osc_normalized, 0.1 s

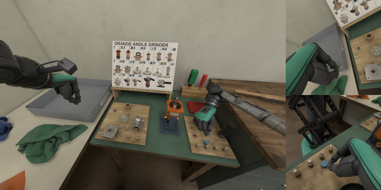R 408 -328 49, -48 -16 -86, -36 93 2, 0, tips 15 41 124, 17 52 126, 6 44 70, -10 40 62, -21 39 56. L 427 254 263, 1 0 -100, -99 -12 -1, 0, tips 14 -38 123, 19 -49 125, 7 -44 68, -10 -41 61, -22 -40 55. Base. Head 0 31. Camera 154 0 516, 77 0 -64, 0 -100 0

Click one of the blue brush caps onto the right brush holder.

[0.000, 0.000, 0.000, 0.000, 0.000, 0.000, 0.86, 0.000, -0.085, 0.014, -0.001, 0.096, 0.013, -0.003, 0.019, 0.095, 0.000, 0.000, 0.000, 0.000, 0.000, 0.000, 0.000, 0.000, 0.000, 0.000, 0.000, 0.000, 1.00, 0.000, 0.000, 0.000, 0.000, 0.000, 0.000, 0.000, 0.000, 0.000, 0.000, 0.000, 0.000, 0.000, 0.000, 0.000, 0.000, 0.000, 0.000, 0.000, 0.000]
